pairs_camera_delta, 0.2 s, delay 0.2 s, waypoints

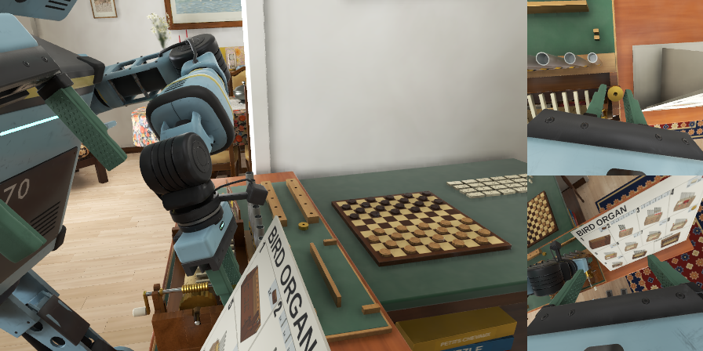R -139 8 247, 54 76 36, -4 46 -89, 110. L -46 171 506, 32 90 30, -14 36 -92, 31. Base. Camera 453, -5 -93 -36

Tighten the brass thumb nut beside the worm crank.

R: position x=+0 y=+0 z=+0 | L: position x=+0 y=-1 z=+0 rotation rx=+0.3 ry=+6.2 rz=+2.4 grip=-10 | base forward=+0 left=+0 turn_left=+0.0
